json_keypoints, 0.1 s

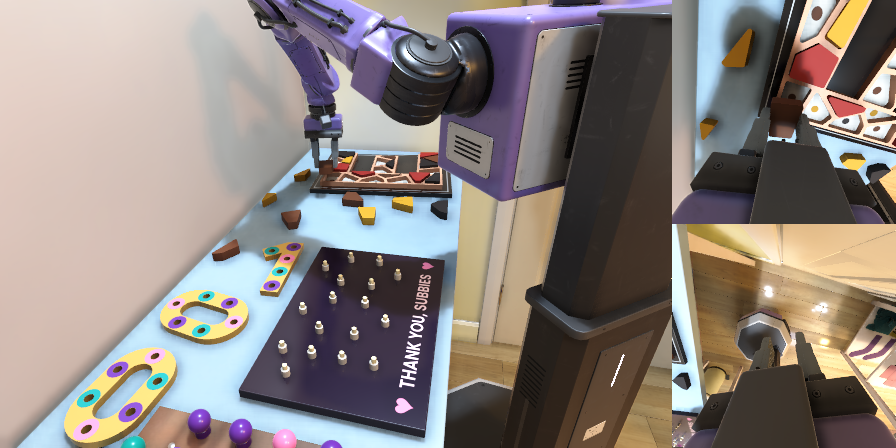R 353 -350 143, 0 0 -100, -21 -98 0, 33. L 541 229 75, 0 0 -100, -44 -90 0, 38. Base. Camera -458 569 473, 82 -29 -49, -37 -93 -6
{"right": {"points": [352.5, -349.1, 262.6, 358.5, -323.7, 142.5, 347.3, -375.3, 142.6]}, "left": {"points": [541.0, 228.3, 195.1, 527.9, 202.4, 75.1, 553.3, 254.9, 75.2]}, "base": [0.0, 0.0, 0.000]}

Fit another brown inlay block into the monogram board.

{"right": {"points": [352.4, -349.1, 262.8, 358.3, -323.6, 142.8, 347.2, -375.2, 142.9]}, "left": {"points": [548.5, 212.2, 184.0, 542.9, 204.0, 63.9, 555.3, 220.3, 64.0]}}
